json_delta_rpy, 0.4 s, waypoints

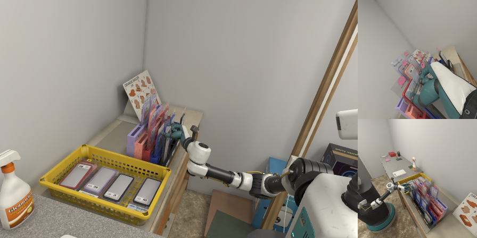R 526 -515 1096, 97 -16 -16, -14 -98 13, 40, tips 14 19 123, 21 42 63, 4 104 126, -10 38 59, -21 38 54. Base. Camera 368 437 1650, 9 -89 -45, -98 -17 13

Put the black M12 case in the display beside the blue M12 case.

{"arm": {"position": {"x": 0.0, "y": 0.0, "z": -10.0}, "rotation": {"roll": -1.2, "pitch": -0.1, "yaw": 0.0}, "grip": 0.26, "thumb": {"thumb_x": -0.2, "thumb_y": 9.0, "thumb_z": -1.0}, "index": {"index_x": -0.3, "index_y": -1.3, "index_z": 1.2}, "middle": {"middle_x": 0.1, "middle_y": -8.4, "middle_z": 1.3}, "ring": {"ring_x": 0.1, "ring_y": 0.2, "ring_z": 0.3}, "little": {"little_x": 0.9, "little_y": -0.2, "little_z": 0.2}}, "base": {"forward": -0.5, "left": -0.5, "turn_left": 0.0}}
